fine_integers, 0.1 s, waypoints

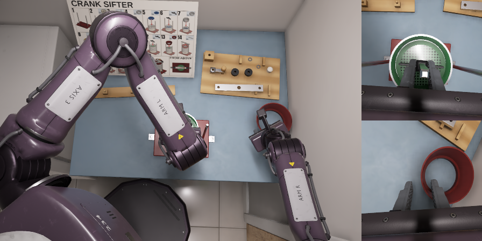R 624 -38 85, 29 28 -91, 94 -23 23, 31. L 407 133 163, 28 29 -91, 72 -69 0, 19. Base. Camera 272 -22 1109, 16 18 -97, 75 -66 0
62373,-3783,8545,-23522,-19228,-6490,3145,40719,13307,16316,-26893,-11492,-5708,1925,0,0,0

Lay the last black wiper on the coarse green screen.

62495,-3645,7598,-23553,-19189,-6387,3145,40710,13297,16285,-26831,-11602,-5705,2925,2,-27,10
